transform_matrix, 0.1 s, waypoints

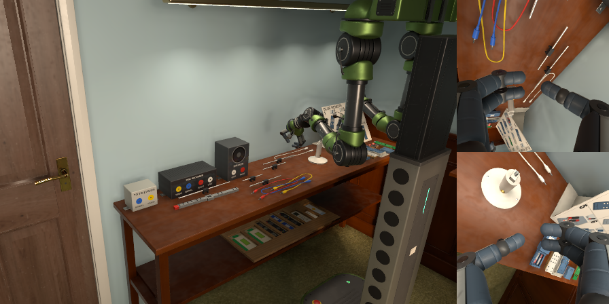R 476 -317 193, 51 -22 -83, 55 -66 51, 20, tips 0 -19 129, 12 18 131, -12 18 131. L 487 68 198, 36 -24 -90, 90 36 26, 20, tips 0 19 130, 12 -18 131, -12 -18 131. Base. Camera -679 1367 820, 74 -57 -37, -60 -80 2
right matrix: 0.660 0.550 0.511 0.476 0.718 -0.661 -0.217 -0.317 0.218 0.510 -0.832 0.193; gripper: 0.020; thumb: 0.000 -0.019 0.129; index: 0.012 0.018 0.131; middle: -0.012 0.018 0.131
left matrix: -0.265 0.896 0.355 0.487 0.902 0.361 -0.236 0.068 -0.340 0.258 -0.904 0.198; gripper: 0.020; thumb: 0.000 0.019 0.130; index: 0.012 -0.018 0.131; middle: -0.012 -0.018 0.131
base: 0.000 0.000 0.000

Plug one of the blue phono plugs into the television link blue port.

right matrix: 0.660 0.551 0.511 0.469 0.719 -0.661 -0.217 -0.322 0.218 0.510 -0.832 0.187; gripper: 0.021; index: 0.012 0.019 0.131; middle: -0.012 0.019 0.131
left matrix: -0.227 0.933 0.281 0.475 0.938 0.287 -0.196 0.057 -0.263 0.219 -0.940 0.176
base: 0.000 -0.001 0.000
